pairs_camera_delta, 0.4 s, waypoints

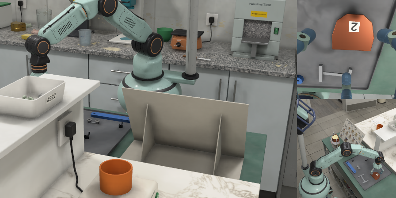R -430 31 1752, -3 94 35, -72 -26 65, 100, tips 0 -58 146, 50 29 146, -50 29 147. Base. Camera 741, 3 -94 -35

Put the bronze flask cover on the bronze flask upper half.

position x=-16 y=+31 z=+13 rotation rx=-0.4 ry=+7.9 rz=+3.5 thumb thumb_x=+0 thumb_y=+0 thumb_z=+0 index index_x=+0 index_y=+0 index_z=+0 middle middle_x=+0 middle_y=+0 middle_z=+0 | base forward=+0 left=+0 turn_left=+0.0
